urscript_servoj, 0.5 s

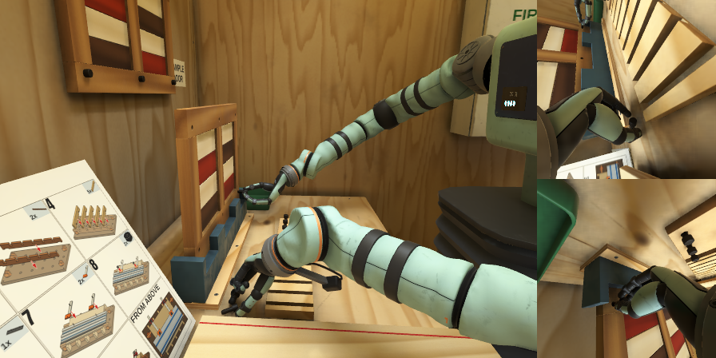R joints 37 62 -61 81 29 7 -98, 596 -317 89, 99 10 8, -1 67 -74, 5, tips 13 31 104, 18 48 104, 3 49 106. L joints 30 22 -36 86 33 -54 -16, 550 101 13, 51 26 -82, -45 89 0, 14, tips 13 -21 105, 13 -58 106, 5 -36 62. Torso joints 316. Base. Camera 451 593 353, 9 -97 -24, -100 -9 -1
servoj([0.6531, 1.0795, -1.0666, 1.4145, 0.5096, 0.1260, -1.7035]) # right
rq_move(240) # right
set_thumb([0.013, 0.031, 0.104]) # right
set_index([0.018, 0.048, 0.104]) # right
set_middle([0.003, 0.049, 0.106]) # right
servoj([0.5214, 0.3785, -0.6274, 1.4927, 0.5742, -0.9411, -0.2788]) # left
rq_move(211) # left
set_thumb([0.013, -0.021, 0.105]) # left
set_index([0.013, -0.058, 0.106]) # left
set_middle([0.005, -0.036, 0.062]) # left
set_torso([0.316])
set_base([0.000, 0.000, 0.0000])

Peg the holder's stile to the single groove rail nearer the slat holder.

servoj([0.7047, 1.0711, -1.1199, 1.3741, 0.5077, 0.1454, -1.6771]) # right
rq_move(255) # right
set_thumb([0.014, 0.038, 0.102]) # right
set_index([0.017, 0.046, 0.104]) # right
set_middle([0.004, 0.046, 0.104]) # right
servoj([0.5204, 0.3783, -0.6277, 1.4939, 0.5733, -0.9407, -0.2785]) # left
rq_move(212) # left
set_middle([0.005, -0.037, 0.062]) # left
set_base([0.000, 0.000, 0.0002])
